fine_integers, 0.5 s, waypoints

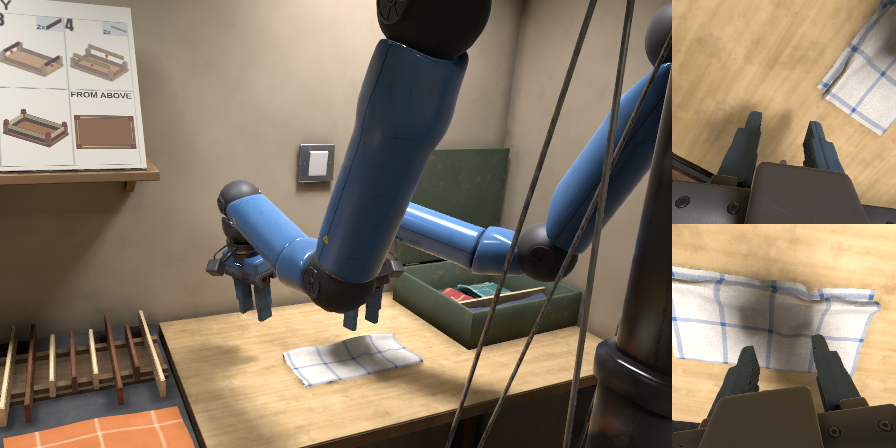R 461 45 79, -2 2 -100, 29 -96 -3, 51. L 540 236 96, 6 -17 -98, -92 -39 1, 42. Base. Camera -424 577 549, 85 -45 -26, -45 -89 5
46075,4498,7893,-30808,-4571,214,5120,54040,23605,9612,25246,-16709,2156,4165,0,0,0

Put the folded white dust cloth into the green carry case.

45175,6449,7103,-31376,-278,113,5577,54401,24575,9648,25971,-15731,2651,4165,0,7,0
